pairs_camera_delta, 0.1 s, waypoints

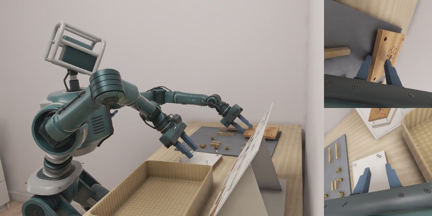R 109 158 1112, 71 70 7, -45 53 -72, 36. L 408 100 1445, 73 65 -21, 50 -72 -48, 32. Base. Camera 493, -9 -97 -22

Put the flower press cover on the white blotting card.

R: position x=+0 y=+0 z=+0 | L: position x=+1 y=+0 z=+0 grip=-1
